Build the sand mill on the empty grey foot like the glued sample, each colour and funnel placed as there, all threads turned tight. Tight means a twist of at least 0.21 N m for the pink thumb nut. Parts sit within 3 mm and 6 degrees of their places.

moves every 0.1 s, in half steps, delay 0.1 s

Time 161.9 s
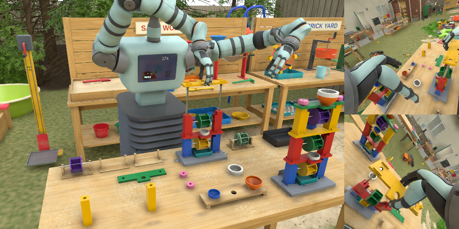C522 R534565503493600500532502405051t514507605i518571605m503571605e464490503 L595554500451587510520500598081t513510603i518411604m503410605e610534588

R498514503
R498516503498500499500
R496510502
R497504500
hold
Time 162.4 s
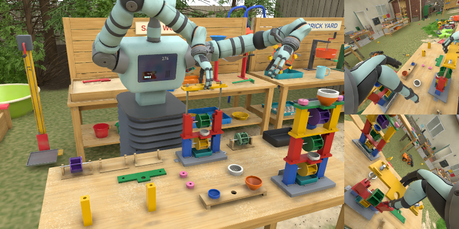C522 R534569503493600499532501405051t513507605i518571605m503571605e466491503 L595554500451587510520500598081t513510603i518411604m503410605e610534588

hold
R496496502
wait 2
Re503518480
Re504528468
R497506500e506526475
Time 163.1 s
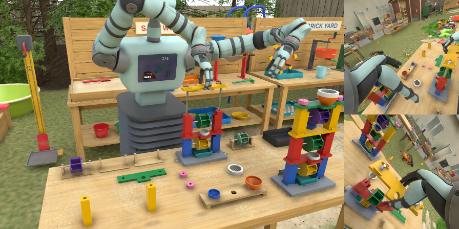C522 R534569504493600499532501405051t513507605i518571605m503571605e466494499 L595554500451587510520500598081t513510603i518411604m503410605e610534588

R497526500e513520489
R498544503
R498554503
R496558502
R496558502
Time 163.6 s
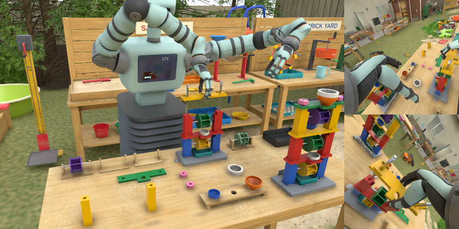C522 R534580504493600499531501405051t513507605i518571605m503571605e470499498 L595554500451587510520500598081t513510603i518411604m503410605e610534588

R496556502
R497546500
R497534500
R496522502
R496512502
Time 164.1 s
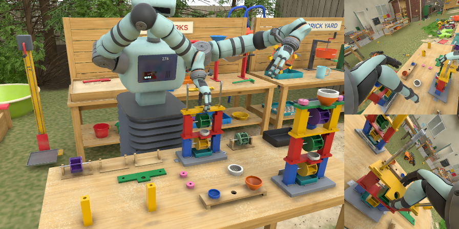C522 R534593503493600499531501405051t514507605i518571605m503571605e475506497 L595554500451587510520500598081t513510603i518411604m503410605e610534588

R497504500
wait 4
Rt499509499i500495500m501497499
Rt500501500i500499500m500499500
R496496502t500499500i500501500m500501500
R498494503t500499500i500502500m500502500
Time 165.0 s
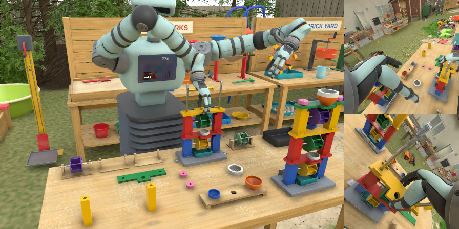C522 R534595503493600498531501405053t513506605i518571605m503571605e476507496 L595554500451587510520500598081t513510603i518411604m503410605e610534588

R499492502t500499500i500502500m500502500
R497488500t500498500i500503500m500503500
R496468499t500495500i500506500m500505500
R499450492501496498500t499496500i500505500
R507448460500490497500
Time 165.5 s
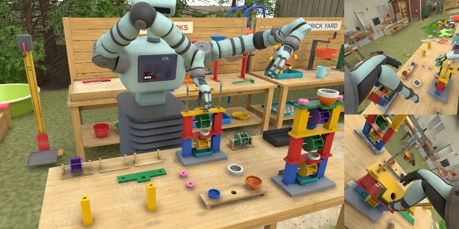C522 R534590503493600499532501405062t513502605i518577605m503576605e475505497 L595554500451587510520500598081t513510603i518411604m503410605e610534588

R511458428500484497500e451514444
R510482405502480497500e451540429
R509510397501482496500e457556431
R506530400501484496500
R504542406500486497500
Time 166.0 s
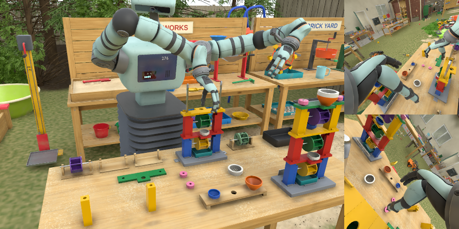C522 R537586481496600499546501411065t513500605i518578605m503578605e462510483 L595554500451587510520500598081t513510603i518411604m503410605e610533588

R501550411500490497500
R498558414500490497500
R498560414500490497500
R497562416501492496500
R497562416501492496500
